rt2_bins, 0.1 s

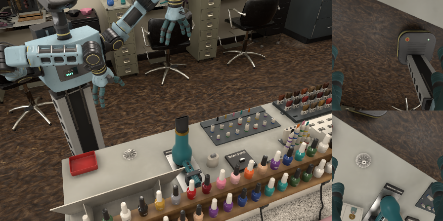R 396 9 328, -18 24 -95, -23 93 28, 112, tips 19 -66 131, 19 66 131, -19 66 131, -19 -66 131. L 437 355 486, 0 0 -100, 0 -100 0, 112, tips 19 66 131, 19 -66 131, -19 -66 131, -19 66 131. Base. Camera 1267 -396 929, -62 50 -61, 65 76 -4

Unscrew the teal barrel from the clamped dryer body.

0 135 119 129 118 123 118 0 128 128 128 128 128 128 128 128 128 128 128 128 128 128 128 128 128 128 0 128 128 128 128 128 128 128 128 128 128 128 128 128 128 128
